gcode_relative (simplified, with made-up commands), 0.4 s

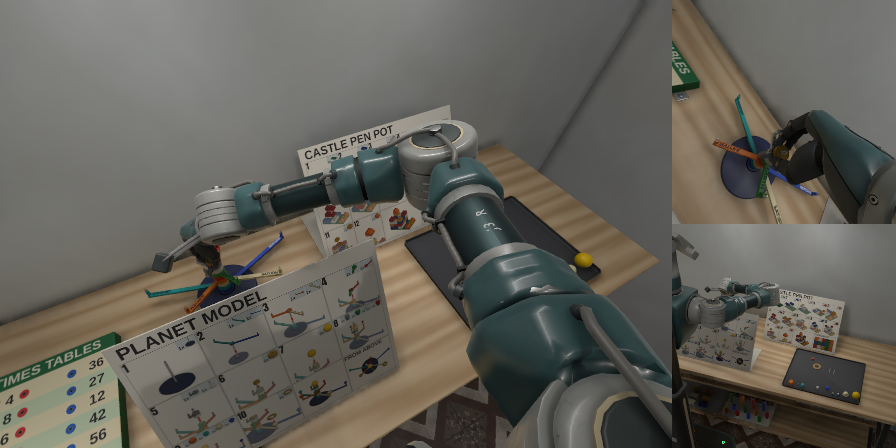R 573 53 145, 0 0 -100, 89 46 0, 16, tips 17 32 123, 24 62 124, 6 65 124, -10 42 57, -22 41 51. Base. Head -24 50. Camera 122 -34 707, 59 -26 -77, -41 -91 0

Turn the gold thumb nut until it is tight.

G91 G1 X0.7 Y-0.3 Z-0.1 A-0.2 B0.1 C-15.4 S1.2
M100 (thumb) 0.0 -2.1 2.1
M100 (index) 0.0 2.6 1.7
M100 (middle) 0.1 2.9 1.9
M100 (ring) 0.6 1.4 -0.6
